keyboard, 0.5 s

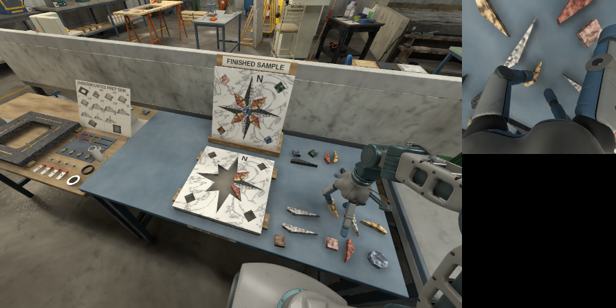R 409 621 326, 0 100 1, -96 -1 29, 36, tips 0 -28 157, 124 0 139, 0 27 157, -124 0 139. Base. Camera 694, 0 73 68, 100 0 0

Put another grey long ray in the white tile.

> d58 f23 s28 q9
